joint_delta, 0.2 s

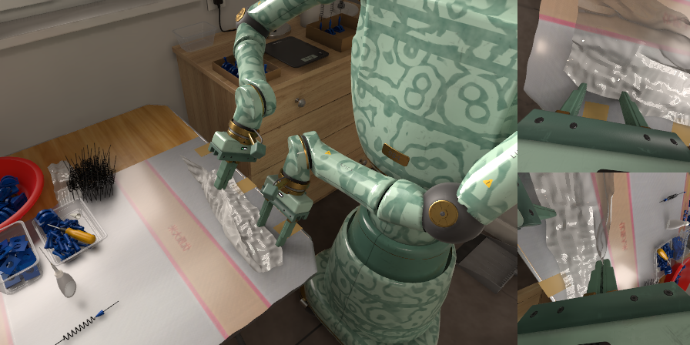R joints 20 58 -53 126 38 -80 -2, 399 -265 791, 52 0 -86, 86 0 52, 2. L joints 41 -10 -89 74 40 -102 120, 357 -129 718, 43 -1 -90, -1 -100 0, 60. Torso joints 323. Camera 675 274 1368, -43 -60 -67, -80 60 -3

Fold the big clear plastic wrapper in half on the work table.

R452509485504429534518504
